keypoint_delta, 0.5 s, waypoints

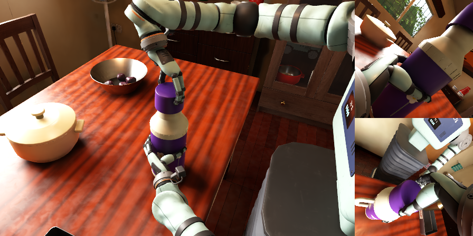R -4 372 567, 0 100 0, 59 0 -81, 69, tips 12 -3 105, 18 79 105, 3 79 105. L -5 546 558, 43 -3 90, 90 0 -43, 81, tips 13 11 102, 18 -98 99, 4 -99 101. Base. Camera 674, 2 63 78, 100 -4 0

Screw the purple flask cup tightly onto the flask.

R500511501509501487491500511t501526501i499481500m500489499 L500500500500501500500500500t501455499i499523506m500519502 B500500500
